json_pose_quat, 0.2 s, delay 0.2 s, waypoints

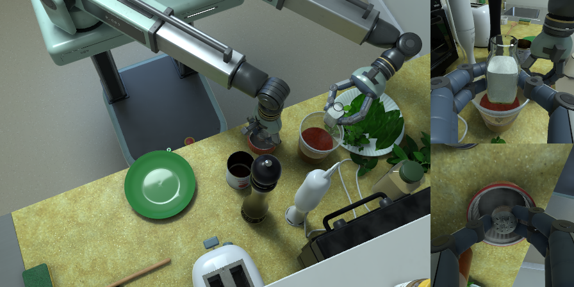R 550 180 965, 0 0 -100, -97 -26 0, 22, tips 0 -19 145, 12 20 146, -12 20 146. L 616 340 1102, 30 -91 -29, -95 -31 -2, 30, tips 0 24 145, 12 -23 146, -12 -23 146. Camera 985 -146 2187, -35 14 -93, 38 92 0
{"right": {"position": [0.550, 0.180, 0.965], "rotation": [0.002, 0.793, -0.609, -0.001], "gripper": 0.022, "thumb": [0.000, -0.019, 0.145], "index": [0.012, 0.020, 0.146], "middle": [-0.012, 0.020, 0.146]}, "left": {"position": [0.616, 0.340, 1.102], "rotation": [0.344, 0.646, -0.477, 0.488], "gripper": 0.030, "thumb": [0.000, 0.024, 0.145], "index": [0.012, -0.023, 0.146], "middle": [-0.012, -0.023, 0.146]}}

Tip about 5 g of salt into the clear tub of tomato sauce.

{"right": {"position": [0.550, 0.179, 0.962], "rotation": [-0.003, 0.793, -0.609, -0.002], "gripper": 0.023, "thumb": [0.000, -0.022, 0.145], "index": [0.012, 0.022, 0.146], "middle": [-0.012, 0.022, 0.146]}, "left": {"position": [0.615, 0.340, 1.102], "rotation": [0.344, 0.644, -0.479, 0.487], "gripper": 0.016, "thumb": [0.000, -0.008, 0.129], "index": [0.012, 0.002, 0.136], "middle": [-0.012, 0.004, 0.136]}}
